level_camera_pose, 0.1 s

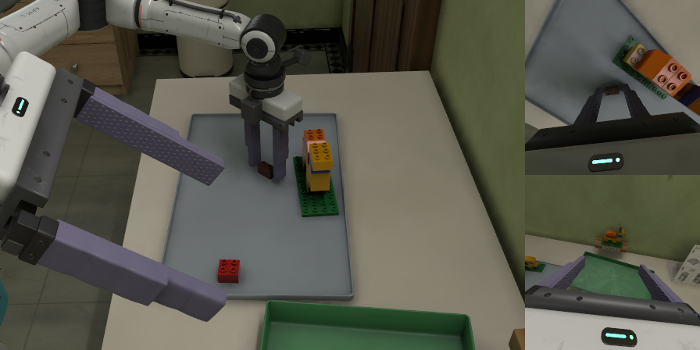R -52 335 343, 79 61 4, 6 0 -100, 128. L -11 749 924, 0 100 0, 74 0 -68, 50. Base. Camera 774, -2 64 77, 100 3 0
R487584336579561504506500400128 L497687481500600500574500432050 B500500500

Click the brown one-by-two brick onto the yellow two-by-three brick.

L497688481500600500574500432021
